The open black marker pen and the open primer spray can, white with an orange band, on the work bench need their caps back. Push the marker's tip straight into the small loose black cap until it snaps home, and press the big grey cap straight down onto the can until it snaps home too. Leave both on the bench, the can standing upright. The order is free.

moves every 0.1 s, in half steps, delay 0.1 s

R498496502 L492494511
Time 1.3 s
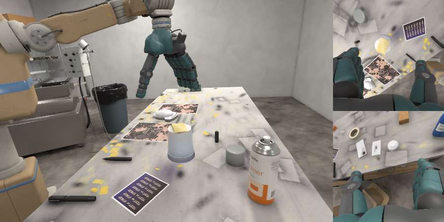C518 R351556236566575498462531413156t500404681i543593684m514593684r486593684l457593684e265532304 L497527402499600501414500448156t500597680i543407683m514407683r486407683l457407683e455451473

R498492502 L492490511
R498478502e509480496 L492476511e502488500
R496460501e509462496 L492458511e500464500
R494448501e509452496 L490446510e500460500
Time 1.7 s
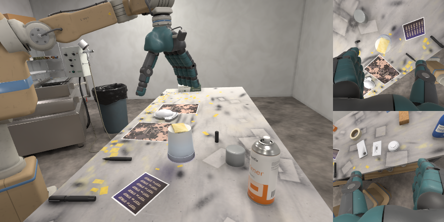C518 R352551236566575498462531413156t500404681i543593684m514593684r486593684l457593684e265528303 L498523402499600501414500448156t500597680i543407683m514407683r486407683l457407683e455447473

R495452503e509454496 L489448512e502468502
R498458502e511458498 L491456512e505480503
R498474502e512466500 L492472511e509500506
hold
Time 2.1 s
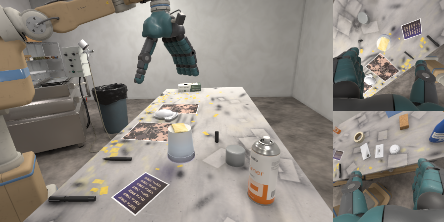C518 R351543236566575498462531413156t500404681i543593684m514593684r486593684l457593684e265520304 L497514402499600501414500448156t500597680i543407683m514407683r486407683l457407683e455440473

hold
hold
hold
hold
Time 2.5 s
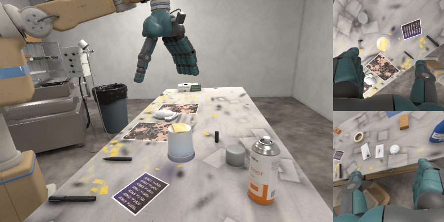C518 R351543236566575499462531413156t500404681i543593684m514593684r486593684l457593684e265520304 L497515402499600501414500448156t500597680i543407683m514407683r486407683l457407683e456440473

L494494511
L504498509496496497500
L521504506493492493500
L540508502490486488500
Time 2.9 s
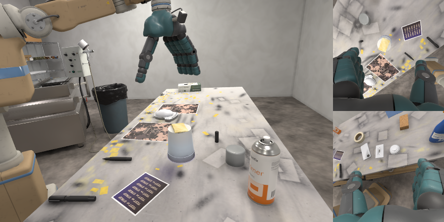C518 R351543236566575499462531413156t500404681i543593684m514593684r486593684l457593684e265520304 L500515401502600499416501446156t500597680i543407683m514407683r486407683l457407683e456441474

L558512498487482485500
L575520495485476483500
L587528493482472480500
L592536490482468480500
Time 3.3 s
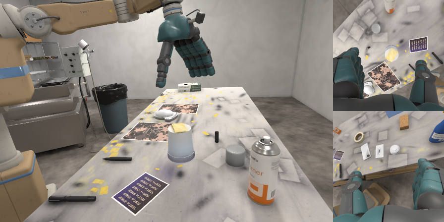C518 R351543236566575498462531413156t500404681i543593684m514593684r486593684l457593684e265520304 L517520399514598490426504432156t500597680i543407683m514407683r486407683l457407683e458455474

L592544488482464480500
L587554485482464480500
L581562484486464481500
L569566484487466483500
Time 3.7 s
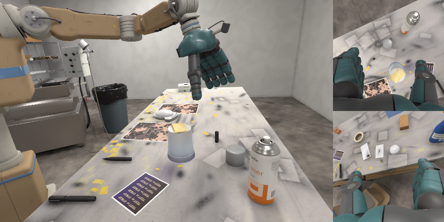C518 R351543236566575498462531413156t500404681i543593684m514593684r486593684l457593684e265520304 L537532396530594484447503415156t500597680i543407683m514407683r486407683l457407683e461476468

L553568478489468485500
L542566476492472488500
L528562475494476491500
L517552477496482491500
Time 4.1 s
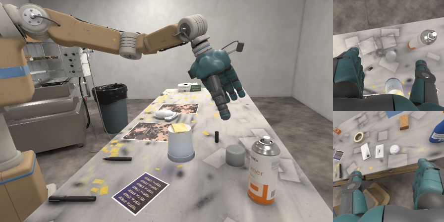C518 R351543236566575498462531413156t500404681i543593684m514593684r486593684l457593684e265520304 L548547391539591485465500406156t500597680i543407683m514407683r486407683l457407683e460493457

L508540479497486493500
L503526484499490496500
L499512494
hold
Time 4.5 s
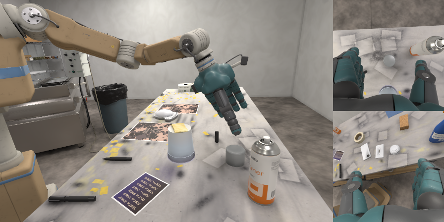C518 R351543236566575498462531413156t500404681i543593684m514593684r486593684l457593684e264520304 L550554388543589488473500404156t500597680i543407683m514407683r486407683l457407683e459499452

hold
hold
L496496501
L496494501
L494492501
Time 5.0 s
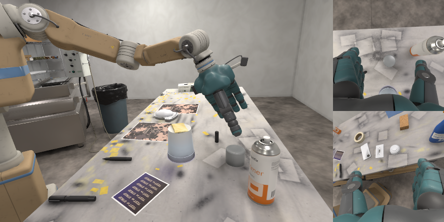C518 R351543236566575499462531413156t500404681i543593684m514593684r486593684l457593684e265520304 L550554388543589488472500404156t500597680i543407683m514407683r486407683l457407683e459499452

L493492503
L493494503
hold
hold
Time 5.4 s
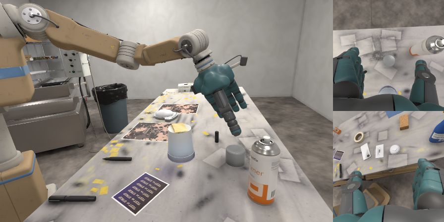C518 R351543236566575499462531413156t500404681i543593684m514593684r486593684l457593684e265520304 L549554388543589488472500404156t500597680i543407683m514407683r486407683l457407683e459499452

L498510502499500496500t500498500i500502500m500502500r500502500l500502500
L498526502498500491500t500493500i500507500m500507500r500507500l500507500
L495546503t500488500i500512500m500512500r500512500l500512500
L497554504t500489500i500512500m500512500r500512500l500512500
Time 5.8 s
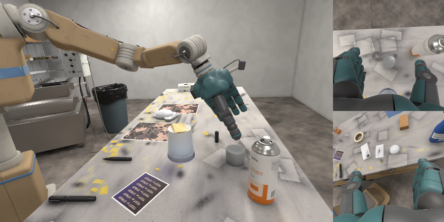C518 R351543236566575499462531413156t500404681i543593684m514593684r486593684l457593684e265520304 L550560388546588487472500404151t500591681i543413684m514413684r486413684l457413684e457503453

L496550501502500502500t500490500i500511500m500511500r500511500l500511500
L496534501501498506500t500490500i500511500m500511500r500511500l500511500
L494514501t500490500i500504500m500504500r500504500l500504500
Lt500497499i500504500m500504500r500504500l500504500
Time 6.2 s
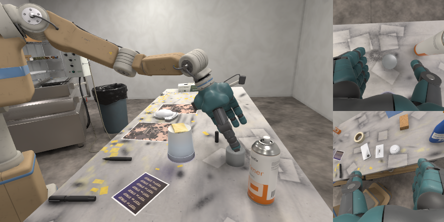C518 R352543236566575499462531413156t500404681i543593684m514593684r486593684l457593684e265520304 L549569388544589487473499404126t500577681i543426684m514426684r486426684l457426684e456506449

L495494503t500498499i500503500m500503500r500503500l500503500
Li500499500m500499500r500499500l500499500
Lt500493501i500502500m500502500r500502500l500502500
Lt500499500i500501500m500501500r500501500l500501500
